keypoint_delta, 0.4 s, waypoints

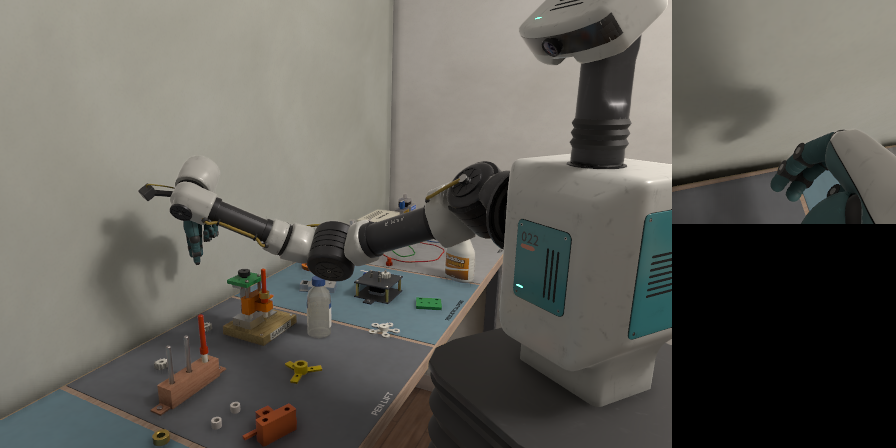R -324 370 1100, 0 100 0, -29 0 96, 39, tips 15 20 124, 24 73 126, 6 74 125, -10 40 66, -21 39 60. Base. Camera 567, 0 26 96, 100 1 0

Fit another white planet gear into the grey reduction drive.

R494651514513499497529499510t500500500i500501500m500500500r500500500l500500500 B500500500
